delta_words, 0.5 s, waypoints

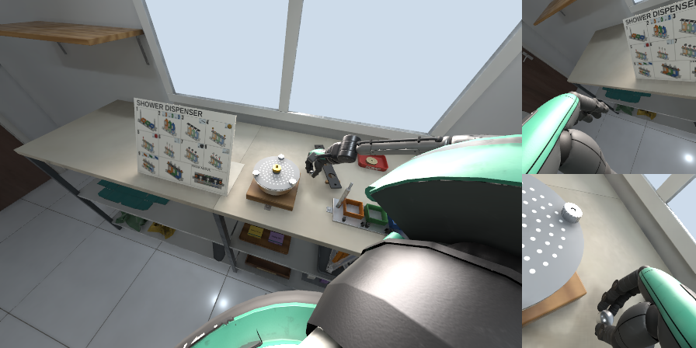R 217 506 494, 0 100 0, -27 0 96, 13, tips 15 32 125, 24 59 125, 6 61 126, -10 41 57, -22 41 52. L -361 162 126, 0 100 0, 53 0 -85, 96, tips 15 12 123, 21 -106 124, 4 -106 125, -13 -107 122, -28 -104 102. Base. Head -32 45. Camera 553, 1 73 69, 100 -2 0

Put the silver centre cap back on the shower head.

R left 54 up 103 near 16 ccw 8 close 13t502523492i498490497m499488495r500501499l500501499 L near 1
